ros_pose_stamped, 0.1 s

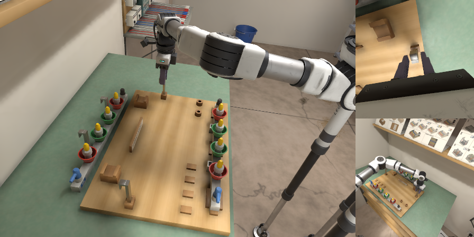R 774 -248 112, 0 0 -100, 0 -100 0, 30. Base. Camera 638 628 652, 5 -77 -64, -99 -14 9
pose: {position: {x: 0.7737, y: -0.2476, z: 0.1122}, orientation: {x: -1.000, y: 0.000, z: -0.001, w: 0.002}}
gripper: {position: 0.0305}
base: {forward: 0.0000, left: 0.0000, turn_left: 0.000}

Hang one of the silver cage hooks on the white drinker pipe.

pose: {position: {x: 0.7729, y: -0.2477, z: 0.1102}, orientation: {x: -1.000, y: 0.000, z: -0.001, w: 0.002}}
